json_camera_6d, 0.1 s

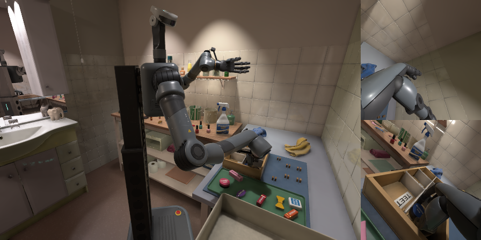R 374 246 885, 3 90 44, 35 -42 84, 20, tips 18 21 123, 26 69 125, 6 45 63, -14 42 56. L 365 -335 943, 70 9 -71, -71 -8 -70, 96, tips 17 13 122, 29 -106 123, 6 -107 125, -18 -107 121. Base. Camera 552, -1 -95 -32
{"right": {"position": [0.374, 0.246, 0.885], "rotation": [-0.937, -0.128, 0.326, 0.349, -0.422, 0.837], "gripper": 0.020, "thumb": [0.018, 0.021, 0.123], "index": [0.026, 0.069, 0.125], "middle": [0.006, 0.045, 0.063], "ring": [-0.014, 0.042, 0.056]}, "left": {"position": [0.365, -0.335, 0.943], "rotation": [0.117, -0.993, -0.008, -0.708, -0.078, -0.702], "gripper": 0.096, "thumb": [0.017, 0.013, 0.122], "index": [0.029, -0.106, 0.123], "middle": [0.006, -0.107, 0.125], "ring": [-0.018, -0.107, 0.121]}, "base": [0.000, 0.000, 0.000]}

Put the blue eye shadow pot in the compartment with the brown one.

{"right": {"position": [0.375, 0.248, 0.885], "rotation": [-0.937, -0.130, 0.326, 0.350, -0.420, 0.837], "gripper": 0.021, "thumb": [0.018, 0.020, 0.124], "index": [0.025, 0.070, 0.125], "middle": [0.006, 0.045, 0.063], "ring": [-0.013, 0.043, 0.056]}, "left": {"position": [0.366, -0.334, 0.943], "rotation": [0.118, -0.993, -0.008, -0.708, -0.079, -0.702], "gripper": 0.096, "thumb": [0.017, 0.013, 0.122], "index": [0.029, -0.106, 0.124], "middle": [0.006, -0.107, 0.125], "ring": [-0.018, -0.107, 0.121]}, "base": [0.000, 0.000, 0.000]}
